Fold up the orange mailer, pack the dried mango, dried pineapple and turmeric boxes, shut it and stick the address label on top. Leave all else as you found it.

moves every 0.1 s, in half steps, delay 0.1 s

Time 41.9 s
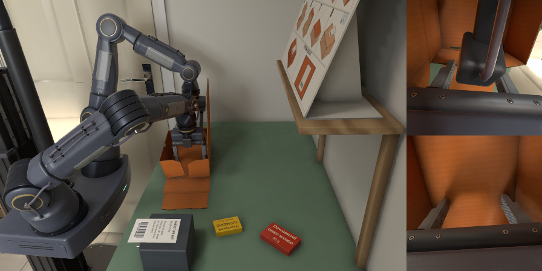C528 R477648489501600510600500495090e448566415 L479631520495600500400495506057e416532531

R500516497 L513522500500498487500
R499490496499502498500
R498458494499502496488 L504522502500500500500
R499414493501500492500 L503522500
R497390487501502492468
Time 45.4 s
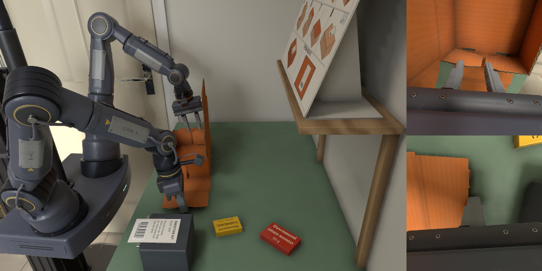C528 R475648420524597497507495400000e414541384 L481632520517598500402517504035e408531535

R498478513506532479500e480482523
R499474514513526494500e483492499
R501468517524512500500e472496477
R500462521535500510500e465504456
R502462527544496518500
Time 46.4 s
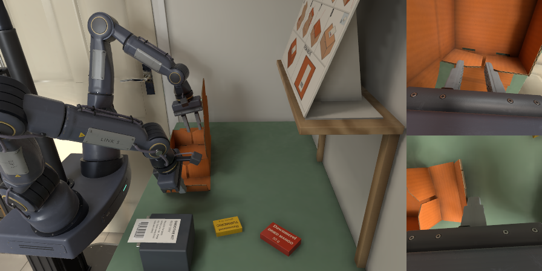C528 R475636430513590542494543410000e411547368 L481632520517598500402517503035e408531535

R499518545522488513500
R500534537510494505500
R498544525
R499532514
R498516507
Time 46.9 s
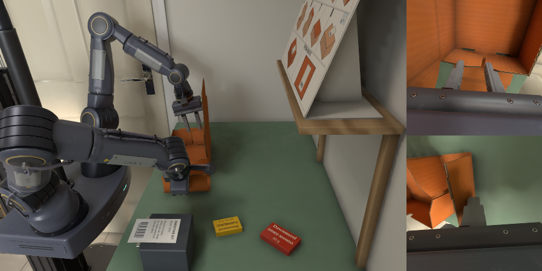C528 R475642438501584554497554416000e419554366 L481632520517598500402517503035e408531535

hold
hold
hold
R501482510500498500500
R503462516500498500523
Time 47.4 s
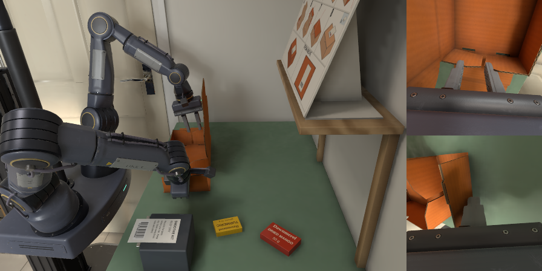C528 R475643438502584554497554416000e420554366 L481632520517598500402517503035e408531535

R502450527e492486509
R503448534500500500540
R503454540502500499540
R503466540502500499540
R503478537502500499536
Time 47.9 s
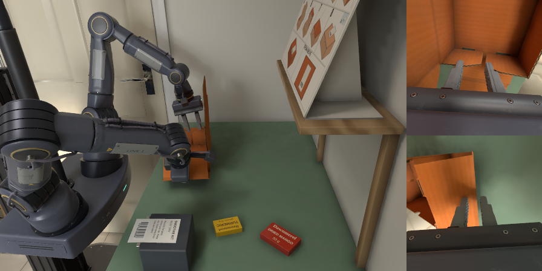C528 R475633444501584554497554416027e419551369 L481632520517599500401517503036e408531535

R501486536500500500524
R501490547
R501494562499500498496
R501494578
R503492584497500500490
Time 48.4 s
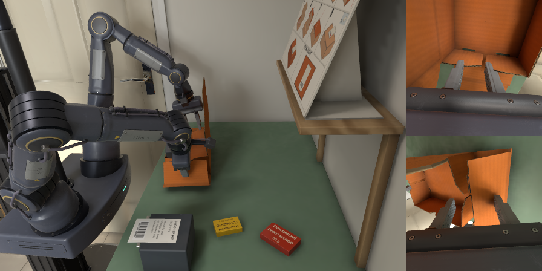C528 R476630455501584554497554416066e422550375 L481632520517599500402517503035e408531535

R505502564482502497500
R506516537462502493493
R507524518449504486500
R512526505445506482492
R519534494445506476500
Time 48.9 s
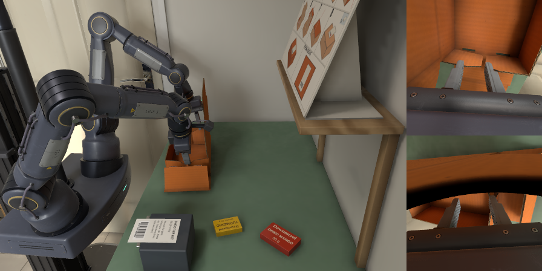C528 R477631469506594534498534406049e427545394 L481632520517598499402517503035e408531535

R523540490450506472495 L496516501501500504500
R522550486467506468500e498496568
R525562486483504465500
R530574482495500470500
R523582480500498482500
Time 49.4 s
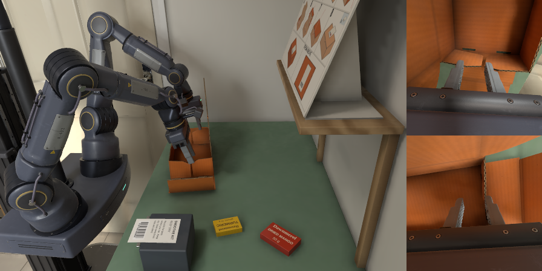C528 R481634468533594498496500400036e423540414 L481632520518598500402518503035e409531534

R506502500502500506500 L504502499501500502500
hold
R504502505
L497506500498500501500
hold
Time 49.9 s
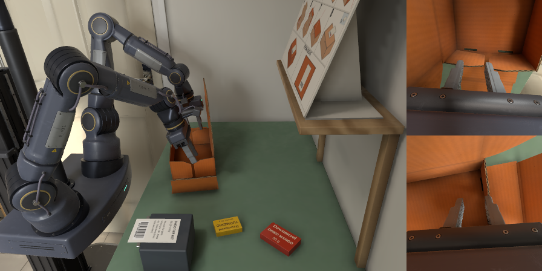C528 R483634469537593496496497400036e421540417 L482632520518598500402518503036e408531535

hold
hold
hold
R492482497500500503504
R490462495500496503509
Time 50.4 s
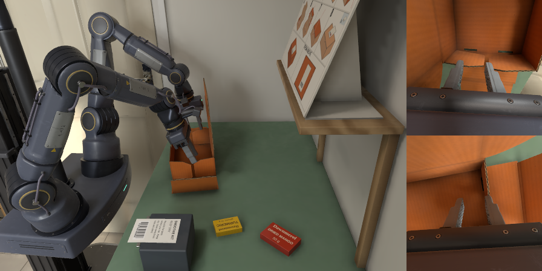C528 R482634469537593497496498400036e421539416 L482632520518598499402518503036e408531535

R492458494498480504500
R494472492494462508512
R495488491491452511500
R495494491491446511505
R495498491491444511500
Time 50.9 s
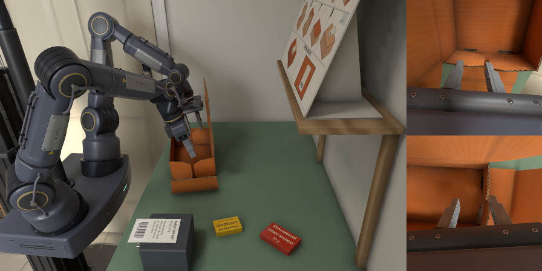C528 R481627467531595502524494403055e420538410 L482632520518598499402518503036e408531535

R495498491491444511505
R495498491489444512500
R497496490489444512505
R495498491491444511500e527520477
R497496490491444511505
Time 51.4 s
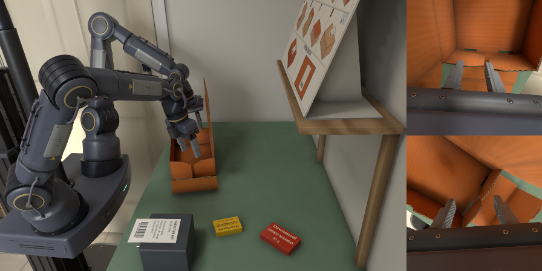C528 R480626465519598506568491427065e424542403 L482632520518598499402518503036e408531535

R495498488491442511500
R495496488491444511505
R495498488489444512500
R495496488489444512500
R494496490491442511500
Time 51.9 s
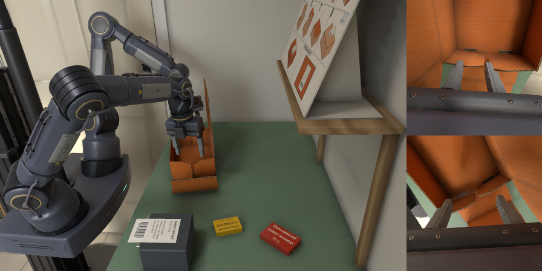C528 R479626462505600503597496474075e431548399 L482632520518598499402518503036e408531535

R495500488491446511500
R497516490494460508500
R498532494495476504500
R497536497
R497532500498496501500
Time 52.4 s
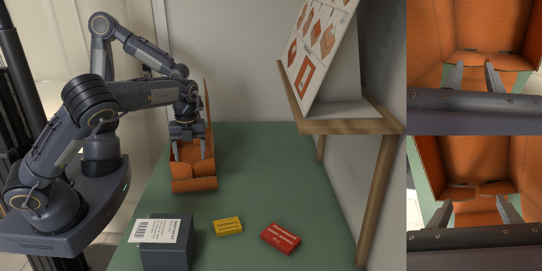C528 R479630460499600499600501505075e435551399 L482632520518598499402518503036e408531535

R497518500500500500500
hold
R496516498500502500503
R496516498500502500503
R496514498499500498503
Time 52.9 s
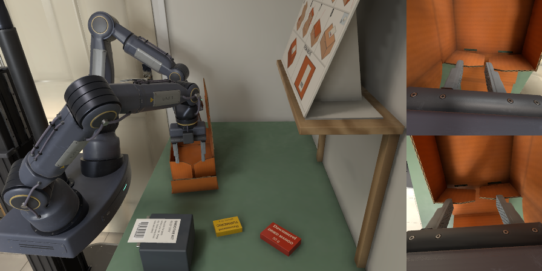C528 R479631460498600499600502505074e436552399 L482632520519598499402519503036e408530535

R496514498500500497503
hold
hold
R496516498499502498500
hold
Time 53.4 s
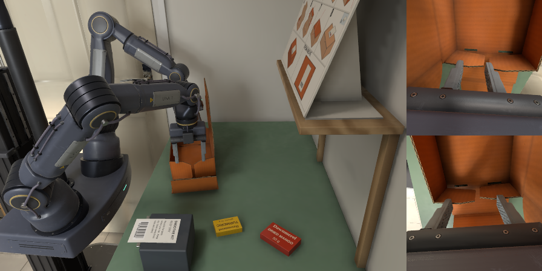C528 R479631460498600499600502506076e436552399 L482632520519598499402519503036e408531535

hold
L497486500501500502512
L497470500500500503530
L492470499501496507500
L485482497500494513540
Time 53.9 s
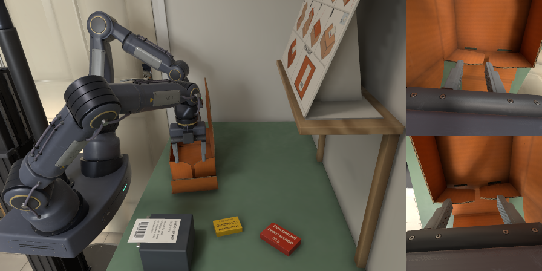C528 R479631460498600499600502505077e436552399 L481628520516599500401516502041e406530535

L478494495500492518500
L475498495498490520500
L475502495498490520500
L482500497499494514500
L490500498499496508500
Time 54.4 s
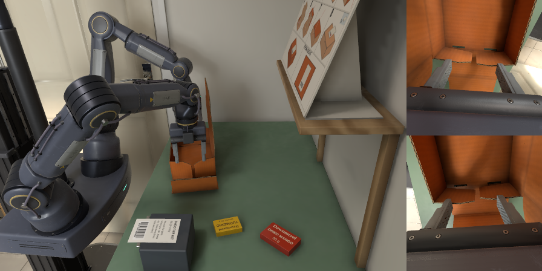C528 R479631460498600499600502505077e436552399 L477628519502600500400502495076e408531534

hold
L499512498
L497522500
L497528500
R496512498500500500494 L497524500
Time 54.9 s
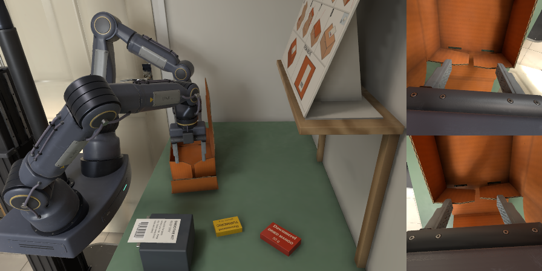C528 R479631460498600499600502505077e436552399 L476631519499600499400499494076e411531533

R496490498 L499522498
R495464497500504500487
R494444487502520496500
R491442474502540493487e459470477
R487458464502554493500e455468472
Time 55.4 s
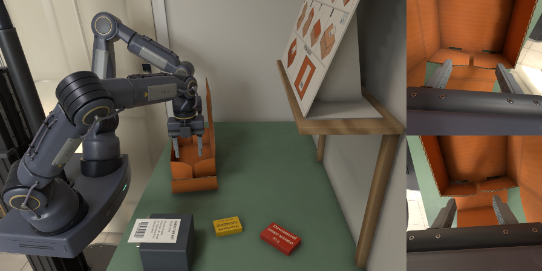C528 R478622458500600500600500492055e431548397 L476631519500600499400500494074e412531533

R486470459503562492494e451468473
R486478459503564492500
R486482456505564493497
R491486458507564499500
R497496460511562504496
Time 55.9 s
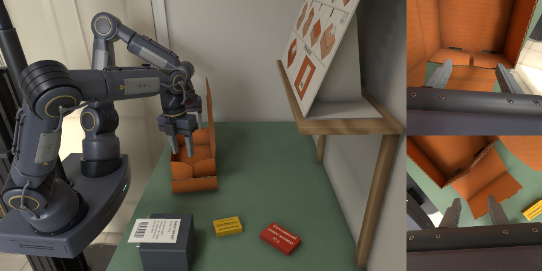C528 R475617447507600502580496440046e418540391 L476631519500600500400500494075e412531533

R506506464518558511500
R511516467523554515497
R517520467526552518500
R518522469527552519500
R519522470527552519500
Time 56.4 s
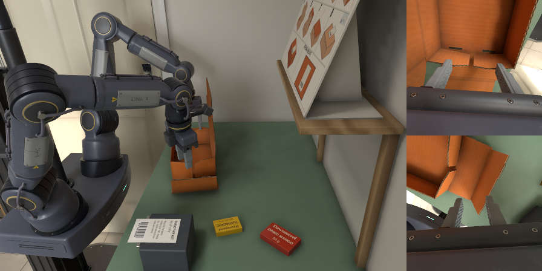C528 R478620438498598520541519411039e417542384 L476631519500600500400500494075e411531533

R519520470526550518500
R516516476523542515500
R513514478519536513497
R507508489512520508500
hold
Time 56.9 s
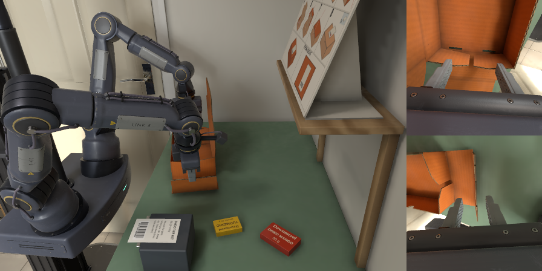C528 R482625432496592539505539408039e417545378 L476631519500600500400500494075e411531533

R498500501500500500500
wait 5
R498498501
hold
hold
R498500501
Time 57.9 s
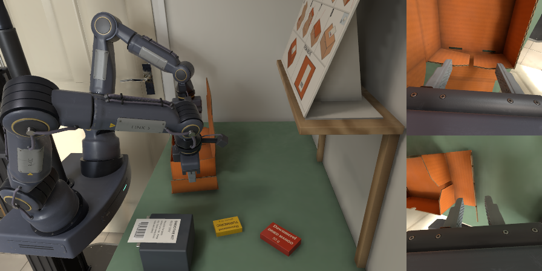C528 R482625432496592539505539408036e417545378 L476631519500600500400500494075e411531533

hold
R500502503500500500496
R502512509499502498500
R504526517497502497494
R503534519
R501538517499500498500
R500538516
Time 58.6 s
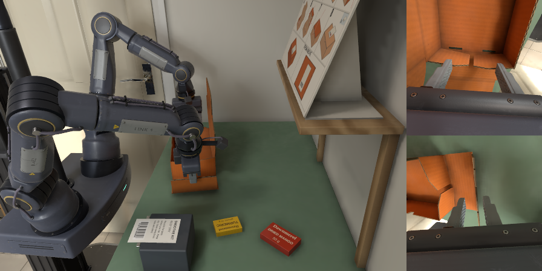C528 R482630435498593538505538408030e420546379 L476631519500600500400500494075e411531533

R497534515
R498522510
hold
hold
R500498500500500500470
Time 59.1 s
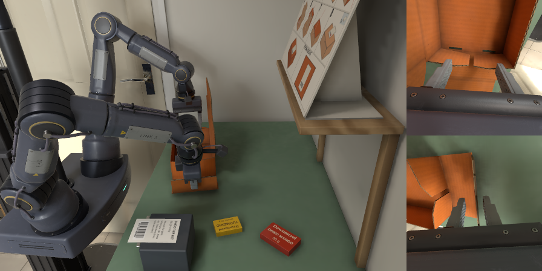C528 R482636438498593538505538407030e423547380 L476631519500600500400500494075e411531533

hold
hold
hold
hold
hold
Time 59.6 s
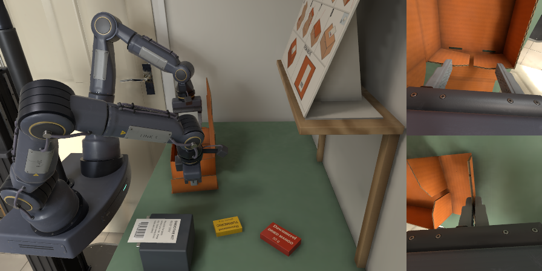C528 R482636437498593537505537407003e423548380 L476631519500600500400500494075e411531533

R498500501500500500500
hold
R498496504500500500500
R499484508492500499500
R499470514483500499500
R497460521480500498500
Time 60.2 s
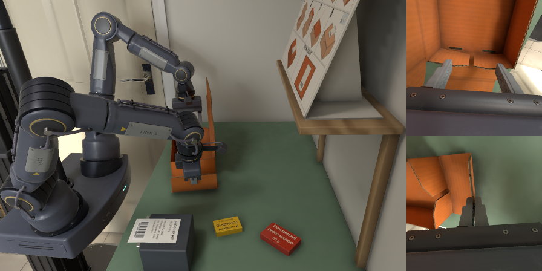C528 R482633438498595531505531405002e422546383 L476631519500600500400500494075e411531533

R498458525479500500500
R498458531477500498500
R497460537480500498500e506490537
R495464541480500498500
R496468545483500499500
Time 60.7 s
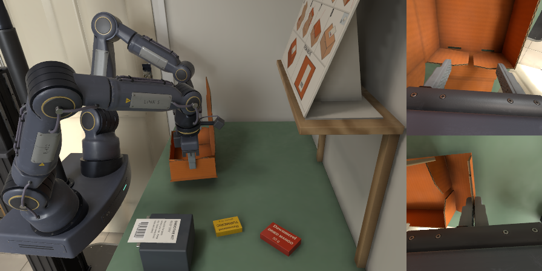C528 R482623445499600510505510401002e423542394 L476631519499600500400499494074e412531533

R495474546480500498500
R496478545480500498500
R496482548480500498500
R496484548480500498500
R496488548480500498500
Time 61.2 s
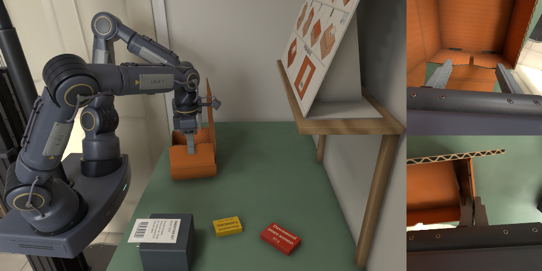C528 R481618455500600493505493400002e425542405 L476631518500600499400500494075e412531533

R497494539482500497500
R499502514483500499500
R500508484483500499500
R501514467
R501518467
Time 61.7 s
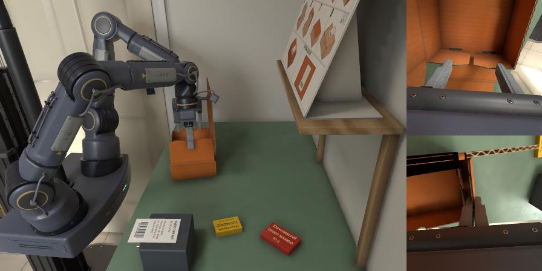C528 R481619457501597476505476403002e428544416 L476631518500600499400500494075e412531533

R501518467504500499500
R501516473507500499528
R500510484507500499500
hold
hold
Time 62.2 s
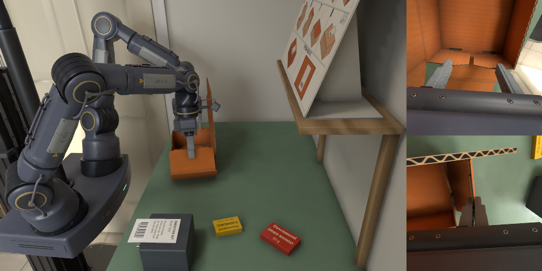C528 R482622451501598479505479402002e427543411 L476631518500600499400500494075e412531533

hold
hold
hold
hold
R500496500500500500506
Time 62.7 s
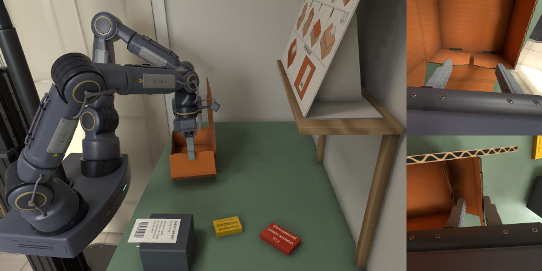C528 R481622451502598479505479402030e427543411 L476631518500600499400500494075e412531533

R500478503501500502500
R498458504503500500500
R500448506506500500500
R498452504
R500468503503500500500
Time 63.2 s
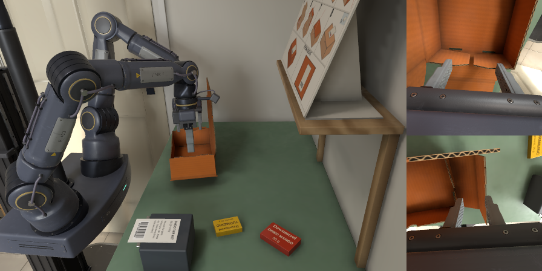C528 R482613452501598482506482402036e425541410 L476631518500600499400500494075e412531533

hold
hold
R498500501
R499500498503500500507
R499504490514500501500
R502508475530500501512
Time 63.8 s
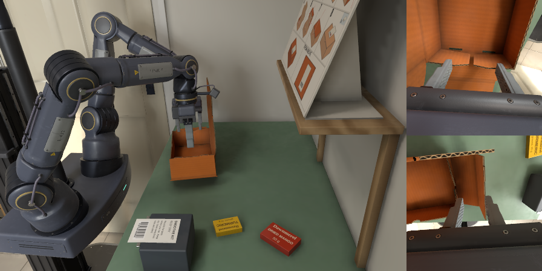C528 R481611452501599483506483402036e424541410 L476631518500600499400500494075e412531533

R502512456547500502500
R501512446558500503508
R502512441566500504500
R502512441568500502500
R502510441566500504500e475530400
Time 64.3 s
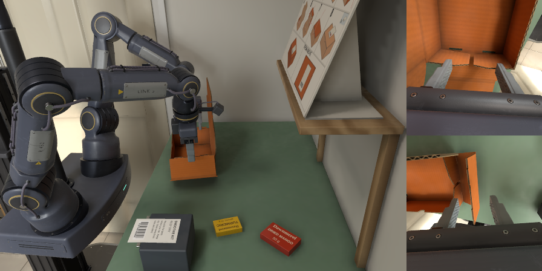C528 R482614440498595530506530405053e416541384 L476631518500600499400500494075e412531533

R502512443565500505500
R503534463554500504500
R501560489538500502500
R499580514523500502500
R498582531
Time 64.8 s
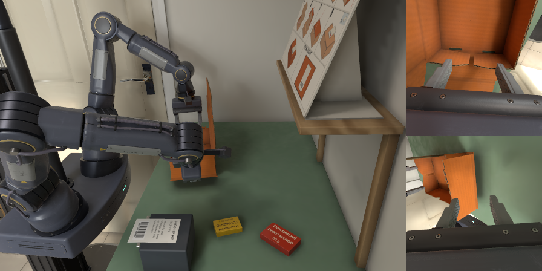C528 R483622431496573568504568427053e416550368 L476631518500600499400500494075e412531533

R495564549
R494538558
R495516562
R496506564499500498507
R496496564
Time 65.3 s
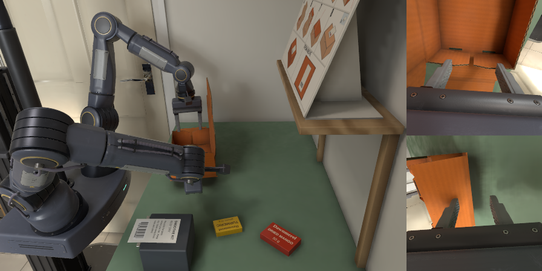C528 R482635442496571571504571429053e424556369 L476631518500600499400500494075e412531533

R495490562500500500512
R495482559493500501500
R496478556486500499500
R497472555477500498500
R496478554472500498492
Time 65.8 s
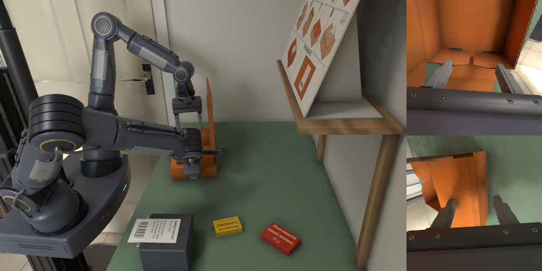C528 R481632458496574567504567426065e427552378 L476631518500600499400500494075e412531533

R499490548459502493500
R503508534450504488485
R508518519443504483500
R514526507442504478479
R517530504447506472500
